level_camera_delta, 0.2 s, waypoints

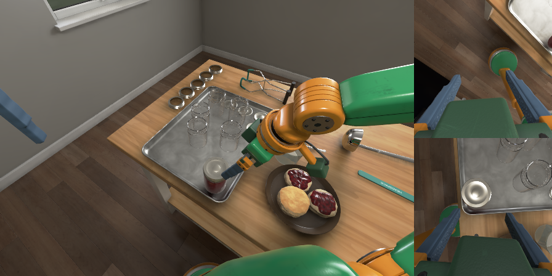R 74 362 215, -27 94 22, 68 2 74, 80. L -304 209 163, 0 100 0, 98 0 20, 80. Camera 1450, 0 78 62, 100 0 0

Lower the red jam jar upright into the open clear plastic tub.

R477515502506488506500 L500500500500500500500
